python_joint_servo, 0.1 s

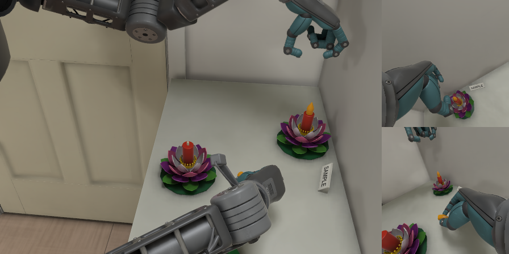R joints 47 29 -52 78 92 -52 8, 588 -19 56, -36 63 -69, 87 50 0, 1, tips 16 36 124, 16 60 125, 6 44 70, -10 40 62. L joints 64 13 -30 76 26 -93 27, 703 146 245, 0 -6 -100, -100 -1 0, 25, tips 16 -19 107, 16 -75 107, 6 -43 74, -10 -40 66. Torso joints 287. Base. Camera 539 -572 647, -9 76 -64, 99 11 0
right.servo_j([0.824, 0.507, -0.903, 1.367, 1.614, -0.908, 0.144])
right.gripper.move(0.001)
right.move_thumb(0.016, 0.036, 0.124)
right.move_index(0.016, 0.060, 0.125)
right.move_middle(0.006, 0.044, 0.070)
right.move_ring(-0.010, 0.040, 0.062)
left.servo_j([1.116, 0.233, -0.523, 1.334, 0.454, -1.631, 0.475])
left.gripper.move(0.025)
left.move_thumb(0.016, -0.019, 0.107)
left.move_index(0.016, -0.075, 0.107)
left.move_middle(0.006, -0.043, 0.074)
left.move_ring(-0.010, -0.040, 0.066)
torso.move(0.287)
base.move(0.000, 0.000, 0.000)

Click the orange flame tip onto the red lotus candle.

right.servo_j([0.933, 0.566, -1.009, 1.577, 1.363, -0.954, 0.380])
right.gripper.move(0.000)
right.move_thumb(0.018, 0.052, 0.119)
right.move_index(0.018, 0.045, 0.119)
right.move_middle(0.006, 0.044, 0.067)
right.move_ring(-0.010, 0.040, 0.059)
left.move_thumb(0.016, -0.020, 0.107)
left.move_middle(0.006, -0.044, 0.074)
left.move_ring(-0.010, -0.040, 0.065)
